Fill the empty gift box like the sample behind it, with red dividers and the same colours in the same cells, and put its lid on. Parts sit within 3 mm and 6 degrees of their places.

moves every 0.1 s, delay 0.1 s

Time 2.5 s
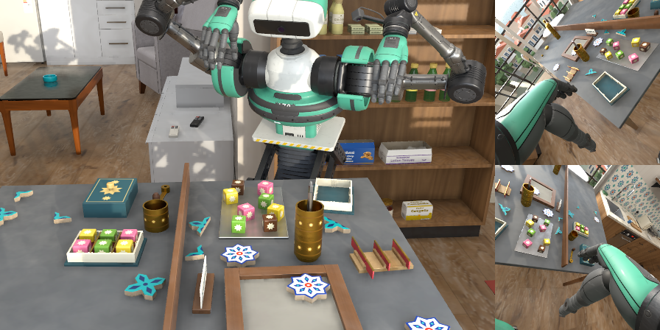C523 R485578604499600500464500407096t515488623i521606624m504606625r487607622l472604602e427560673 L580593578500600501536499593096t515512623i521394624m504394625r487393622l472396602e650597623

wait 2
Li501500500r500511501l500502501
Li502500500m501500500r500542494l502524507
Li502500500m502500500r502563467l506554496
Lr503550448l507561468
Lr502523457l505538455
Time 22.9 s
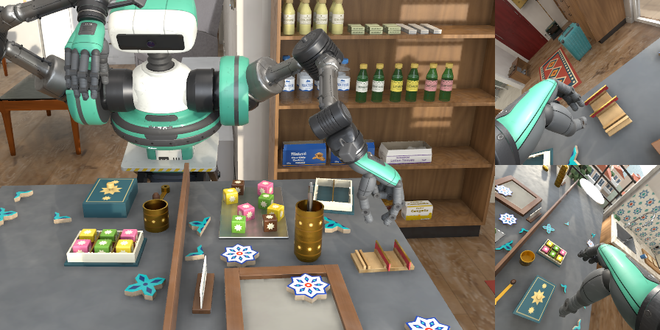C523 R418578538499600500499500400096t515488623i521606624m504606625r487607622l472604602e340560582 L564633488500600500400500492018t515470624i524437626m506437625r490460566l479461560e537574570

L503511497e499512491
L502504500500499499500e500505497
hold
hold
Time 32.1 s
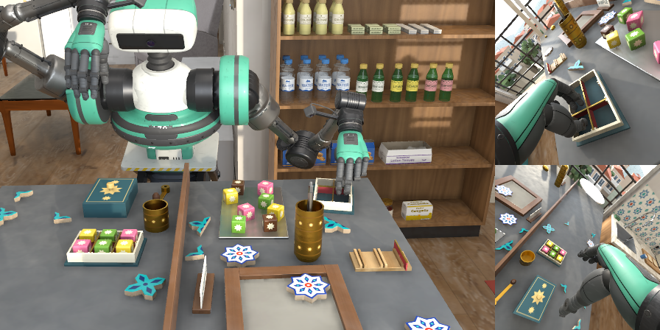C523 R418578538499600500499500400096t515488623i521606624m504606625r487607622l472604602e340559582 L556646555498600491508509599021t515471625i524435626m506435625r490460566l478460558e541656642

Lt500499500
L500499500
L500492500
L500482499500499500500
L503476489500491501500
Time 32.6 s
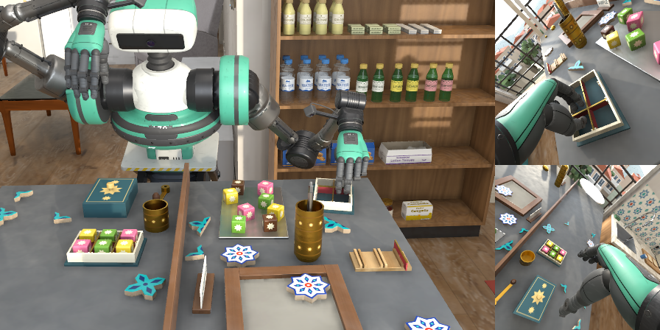C523 R418578538499600500499500400096t515488623i521606624m504606625r487607622l472604602e340559582 L556645555498600491508509599018t515470624i524437626m506436625r490460566l479461559e541655642

L506476474501481501500
L509483462502473501500
L511490455502467501500
L512495452501464501500
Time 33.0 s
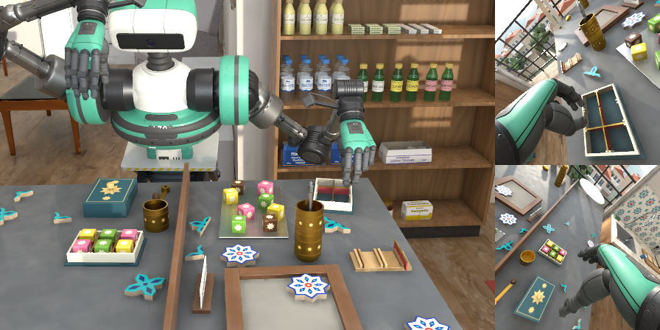C523 R418578538499600500499500400096t515488623i521606624m504606625r487607622l472604602e340559582 L559637546499600492485508599018t515470624i524437626m506437625r490460566l479461559e551648634

L511496450501464501500
L511497452501466501500e528443469
L510498456501468501500
L509498460501470501500
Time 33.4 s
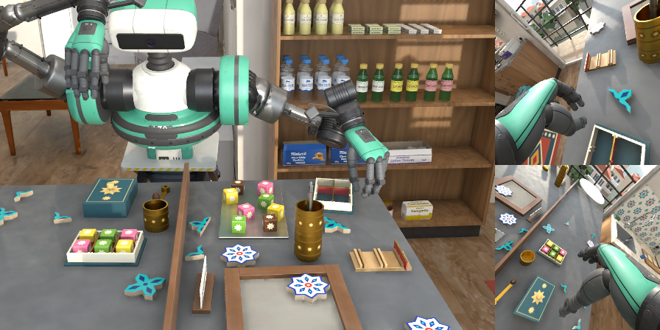C523 R418578538499600500499500400096t515488623i521606624m504606625r487607622l472604602e340559582 L564635526500600495440504580018t515470624i524437626m506436625r490460566l479461559e562629622

L511497465501472500500
L513496469500474500500e492403468
L511497468500474501500e479423458
L510498460501471502500
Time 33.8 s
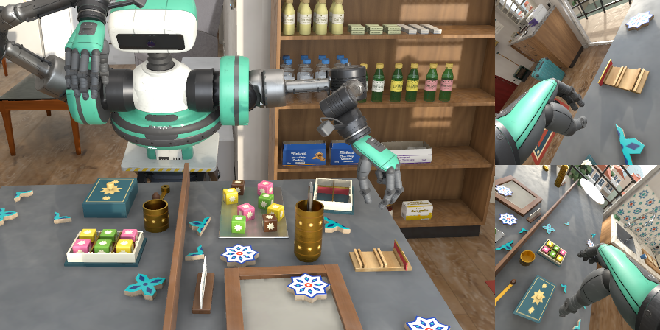C523 R418578538499600500499500400096t515488623i521606624m504606625r487607622l472604602e340560582 L569634512502600497414503550018t515470624i524437626m506436625r490460566l479461559e565591610

L511497454501468501500
L510498455501468500500
L508500460501471501500
L505507473500480501500
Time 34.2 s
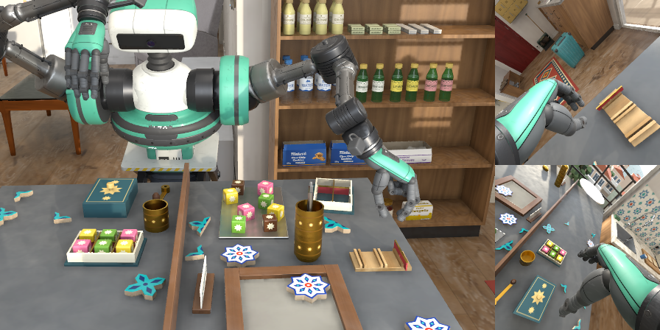C523 R418578538499600500499500400096t515488623i521606624m504606625r487607622l472604602e340560582 L573634493501600500400501504018t515470624i524437626m506437625r490460566l479461559e545575577

L503513485500489500500
L504510495
hold
hold
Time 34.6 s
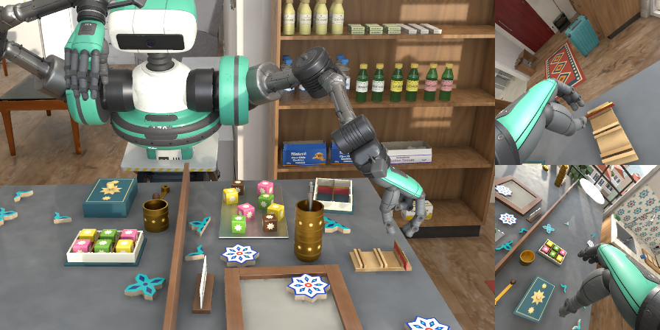C523 R418578538499600500499500400096t515488623i521606624m504606625r487607622l472604602e340560582 L574638487500600501401500490018t515470624i524437626m506437625r490460566l479461559e539578569

L500500501
L500501501
L500509500500503500500
L499516500500506500500
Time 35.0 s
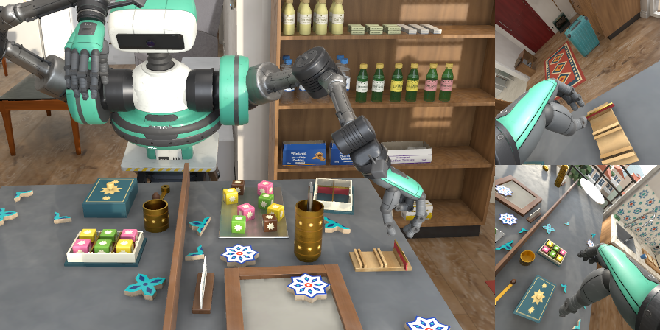C523 R418578538499600500499500400096t515488623i521606624m504606625r487607622l472604602e340560582 L574638487500600500400500490018t515470624i524437626m506437625r490460566l479461559e540579570

L499520500500505500500
L500518500
L500511500500501500500
hold
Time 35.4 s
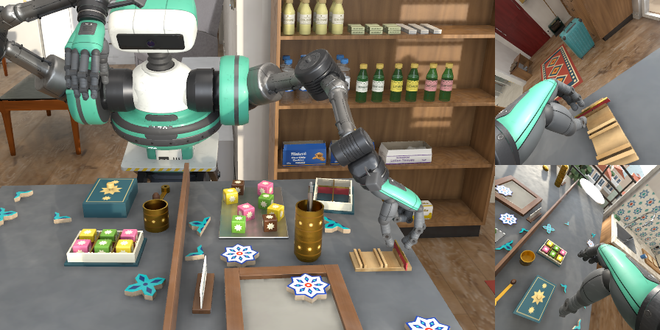C523 R418578538499600500499500400096t515488623i521606624m504606625r487607622l472604602e340560582 L574645487500600500400500496018t515470624i524437626m506437625r490460566l479461559e541580570

hold
hold
hold
L500500500t500495500i500506500m500504500
hold
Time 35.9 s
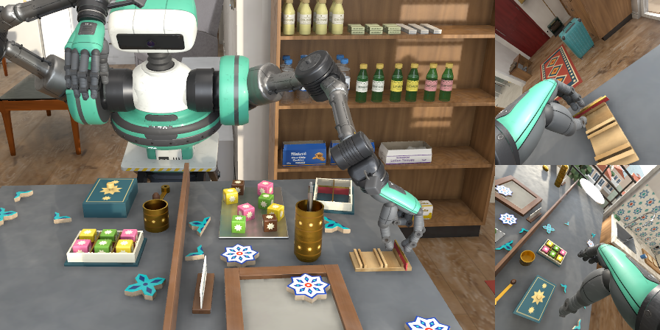C523 R418578538499600500499500400096t515488623i521606624m504606625r487607622l472604602e340560582 L574646487500600500400500496018t515470624i524437626m506437625r490460566l479461559e541581570

Lt500495500i500507500m500504500
Lt500495500i499507499m500504500
Lt500495500i500507500m500504501
Lt500495500m500505500
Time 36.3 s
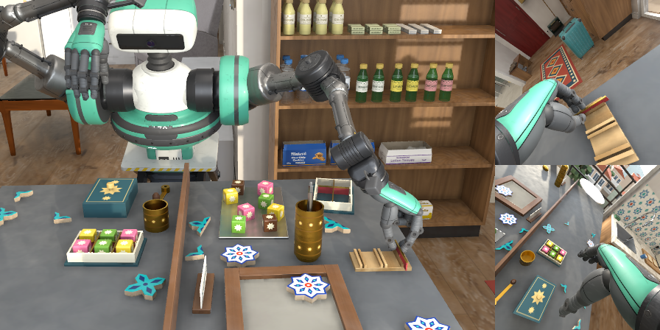C523 R418578538499600500499500400096t515488623i521606624m504606625r487607622l472604602e340560582 L574646487500600500400500496004t515463625i524446626m506442625r490460566l479461559e541581570

Li500502500m500505500
Li499504498m500501499
Lt500493498i498506498m500501499r500500499
Lt501489496i498508497m500503498r500500497l500500498
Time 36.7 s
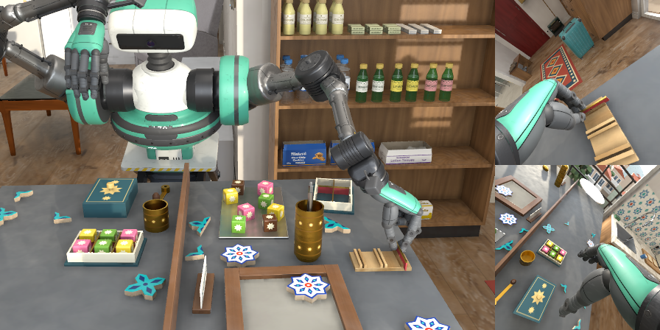C523 R418578538499600500499500400096t515488623i521606624m504606625r487607622l472604602e340560582 L574646487500600500400500496000t515461625i524448626m506446625r490460566l479461559e541581570

Lt501487495i498508497m500505498
Li498508497r500500497l501500497
Lr500500497
Ll501499498
